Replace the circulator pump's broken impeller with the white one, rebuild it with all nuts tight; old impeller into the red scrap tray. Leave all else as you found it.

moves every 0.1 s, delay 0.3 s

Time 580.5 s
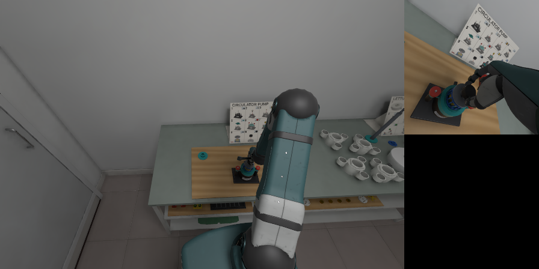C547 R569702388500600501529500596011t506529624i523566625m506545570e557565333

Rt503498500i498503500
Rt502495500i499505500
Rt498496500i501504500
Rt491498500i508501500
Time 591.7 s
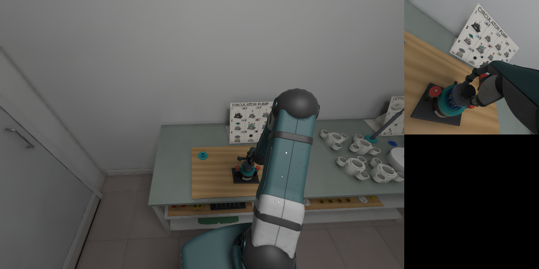C547 R569702388500600501529500596004t500533624i530561624m506545570e557565333

Rt513509497i492493497
Rt512510497i492491497
Rt511512497i493490497
Rt509512496i496489497
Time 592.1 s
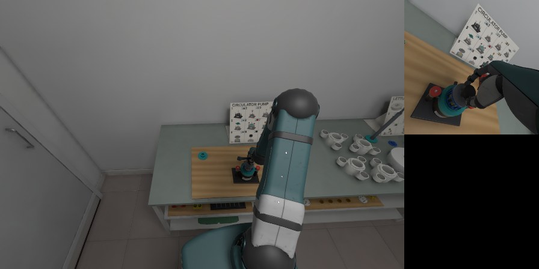C547 R569702388500600501529500596011t506529624i526565625m506545570e557565333

Rt504510497i499491498
Rt501502498i500498499
Rt501496500i500504500
Rt501495500i499505500
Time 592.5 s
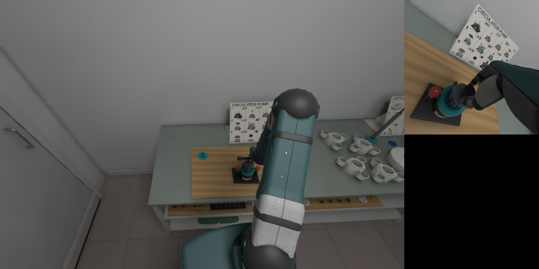C547 R569702388500600501529499596014t516527625i515568625m506545570e557565333

Rt500496500
Rt499498500i500502500
Rt498499500i501501500
Rt501500500i500499500
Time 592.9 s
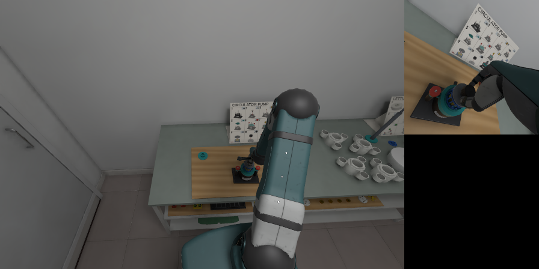C547 R569702388500600501529499596019t517524624i515571625m506545570e557565333

Rt500499500m500500501
Rt499499500i500499500m500500502
hold
Rm500499503
R501499501m500500502
R502499501m500500502
Rm500500501
R501500500500500500500
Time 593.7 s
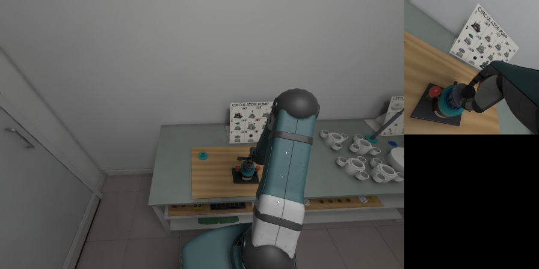C547 R569702388500600501529500596022t515521624i515573625m506544572e557565333

hold
hold
Rt500504500i500496500
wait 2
Rt500503500i500496500
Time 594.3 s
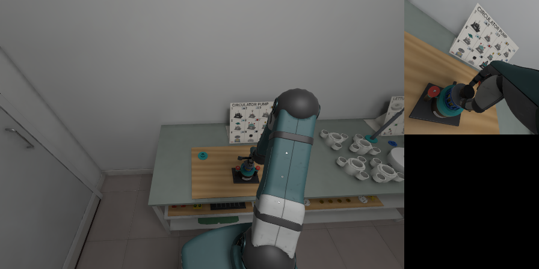C547 R570702388500600500529500596022t515521624i515573625m506544574e557565333

Rt500498500i500496500
Ri500499500
Rt500504499i501497499
Rt500511498i501491498m500500497
Rt501516496i502486496
Rt501514497i502486496m500500497
Rt501514497i502486496m500500497
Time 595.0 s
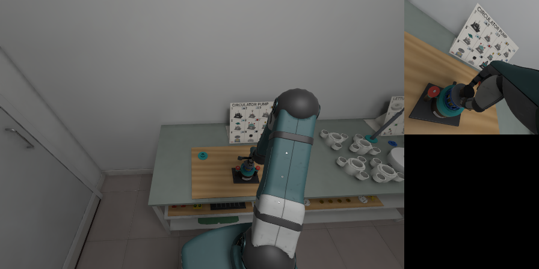C547 R570702388500600501529500596016t515524624i515568625m506544574e557565333

Rm500500497
R499499500m500500497
Rm500500497
hold
Rt501513497i501488497m500500502
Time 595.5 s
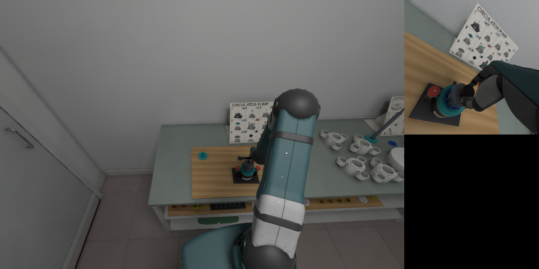C547 R570702388500600501529500596014t515526624i516567625m507544569e557565333

Rt500499500i500501500m500500504
Rt499495500i501505500m500500504
Rt494496500i506503500m500500503
Rt488500500i512499500m500500503
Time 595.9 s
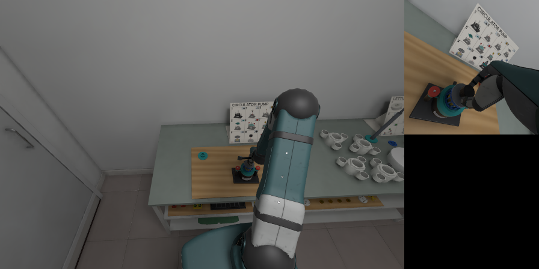C547 R569702388500600500529500596014t515526624i515567625m507544568e557565333

Rt484506500i516494500
Rt486509500i513492500m500501502
Rt495511500i505491499
Rt506514499i496487497m500501501
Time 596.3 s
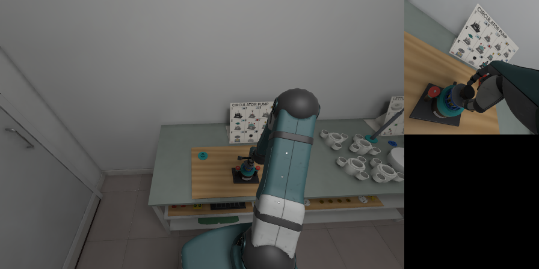C547 R569702388500600501529500596019t507523624i524569625m507544572e557565333

Rt513516498i491484495m500500501
Rt515510499i492487496
Ri492488496m500500501
Rt515509498i492488495
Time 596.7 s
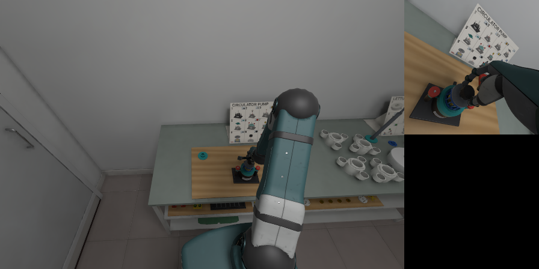C547 R569702388500600501529500596003t499534624i532560624m507545574e557565333

R500500500t514511497i491488495
Rt514512496i491488494
Rt515514495i492487494m500500501
Rt514516495i493486494
